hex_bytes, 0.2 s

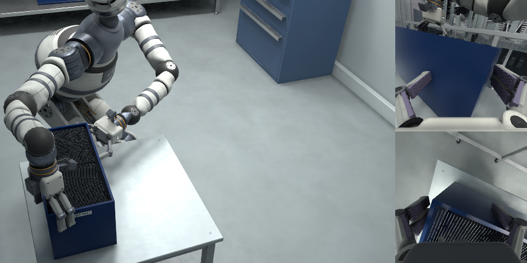R -317 942 855, 3 100 -7, -72 7 69, 120. L -303 962 1152, -58 1 -82, -80 -20 56, 120. Camera 1733, 4 60 80, 100 -6 0

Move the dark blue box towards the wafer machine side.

80580883D7E87FC8090007C67F77EF80380F81F004
